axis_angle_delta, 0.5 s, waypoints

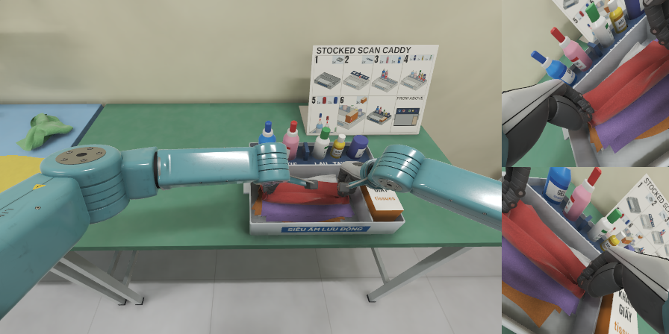R 493 -251 56, -9 0 -100, 100 -1 -9, 0, tips 15 48 121, 20 54 125, 3 54 125. L 498 -51 61, -9 0 -100, -100 2 9, 0, tips 15 -49 121, 23 -55 125, 4 -53 124. Base. Head 0 49. Camera 134 0 576, 66 0 -75, 0 -100 0

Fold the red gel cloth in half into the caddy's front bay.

right position: -0.3 0.0 -0.4; rotation: 0.00 1.00 0.01 0.8; thumb: 0.4 2.2 -1.2; index: -0.1 -2.1 -1.0; middle: 0.2 -1.0 -0.5
left position: -0.3 0.0 -0.5; rotation: 0.03 1.00 0.02 0.8; thumb: 0.5 -2.2 -1.2; index: -0.3 2.1 -1.0; middle: 0.0 0.9 -0.5
base: 0.0 0.0 0.0
head: -0.2 0.0
